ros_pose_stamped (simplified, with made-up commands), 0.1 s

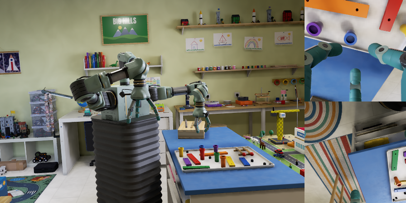R 443 -275 331, 0 0 -100, 0 100 0, 142, tips 0 -82 147, 71 41 147, -71 41 147. L 394 293 159, -1 0 -100, 4 -100 0, 44, tips 0 30 147, 26 -15 147, -26 -15 147. Base. Camera 1398 -1209 557, -68 72 -11, 73 68 -5
right_pose: {position: {x: 0.4432, y: -0.2752, z: 0.3313}, orientation: {x: 0.000, y: -1.000, z: 0.000, w: 0.001}}
right_gripper: {position: 0.1421}
right_thumb: {thumb_x: 0.0000, thumb_y: -0.0818, thumb_z: 0.1467}
right_index: {index_x: 0.0707, index_y: 0.0408, index_z: 0.1467}
right_middle: {middle_x: -0.0707, middle_y: 0.0408, middle_z: 0.1467}
left_pose: {position: {x: 0.3941, y: 0.2930, z: 0.1590}, orientation: {x: 1.000, y: 0.018, z: -0.003, w: 0.000}}
left_gripper: {position: 0.0436}
left_thumb: {thumb_x: 0.0000, thumb_y: 0.0299, thumb_z: 0.1466}
left_index: {index_x: 0.0258, index_y: -0.0149, index_z: 0.1466}
left_middle: {middle_x: -0.0259, middle_y: -0.0146, middle_z: 0.1468}
base: {forward: 0.0000, left: 0.0000, turn_left: 0.000}

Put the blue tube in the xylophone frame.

left_pose: {position: {x: 0.3914, y: 0.3058, z: 0.1397}, orientation: {x: 1.000, y: 0.018, z: -0.002, w: 0.000}}
left_index: {index_x: 0.0263, index_y: -0.0147, index_z: 0.1469}
left_middle: {middle_x: -0.0263, middle_y: -0.0147, middle_z: 0.1469}
base: {forward: 0.0001, left: 0.0000, turn_left: -0.001}
